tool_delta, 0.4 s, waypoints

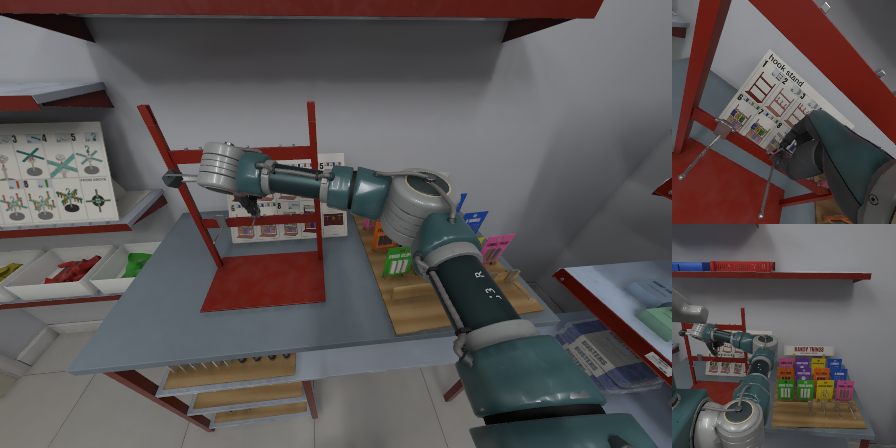R -217 335 487, -1 98 19, -11 -19 98, 2, tips 15 35 125, 16 60 125, 7 45 63, -10 43 56, -22 41 51. Base. Camera 567, 0 63 78, 100 0 0

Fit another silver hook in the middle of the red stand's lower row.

R499502502501500501498t501511496i502491497m500500500r500500500l501499501 B500500500
